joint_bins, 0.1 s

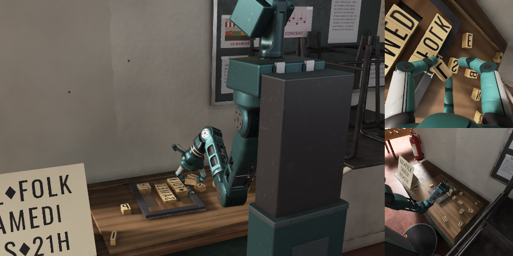R joints 11 22 106 33 -101 83, 589 -54 94, 52 -21 -83, -8 -98 20, 50, tips 0 -35 152, 26 15 151, -31 18 152. Torso joints 593. Base. Camera -847 669 765, 86 -43 -28, -45 -89 1

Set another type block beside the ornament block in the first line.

129 123 134 138 121 114 62 128 128 128 128 128 128 128 128 128 128 128 128 128
